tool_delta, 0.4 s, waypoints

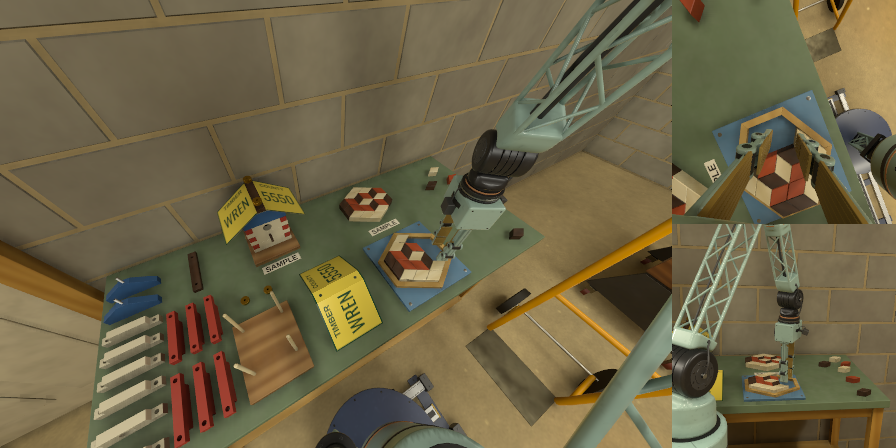R 335 593 396, 0 100 0, -3 0 -100, 46. Base. Camera 671, 0 77 64, 100 0 0

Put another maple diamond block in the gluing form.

R570379500500500499500
